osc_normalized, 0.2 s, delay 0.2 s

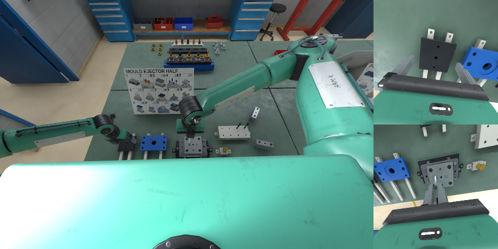R 360 -22 206, -1 0 -100, -1 -100 0, 10. L 396 359 60, 0 -1 -100, 0 -100 1, 110. Base. Head -2 61. Camera 121 0 752, 48 -1 -88, -3 -100 0

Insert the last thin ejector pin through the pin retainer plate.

[-0.025, 0.002, -0.017, -0.002, 0.014, -0.001, 0.99, 0.000, 0.000, 0.000, 0.000, 0.000, 0.000, -1.00, 0.000, 0.000, 0.000, 0.000, 0.000]
